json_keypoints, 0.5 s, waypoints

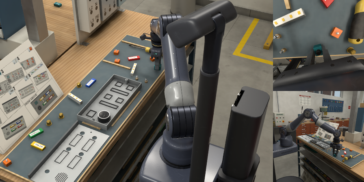R 388 -491 34, 0 0 -100, 23 -97 0, 26. Base. Camera -318 1062 1293, 36 -68 -64, -89 -46 -2
{"arm": {"points": [388.0, -491.3, 153.8, 383.0, -468.6, 33.8, 393.5, -513.9, 33.8]}, "base": [0.0, 0.0, 0.000]}

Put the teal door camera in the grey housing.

{"arm": {"points": [391.2, -483.1, 172.5, 388.5, -472.6, 52.5, 393.8, -492.4, 52.4]}, "base": [0.0, -0.1, 0.000]}
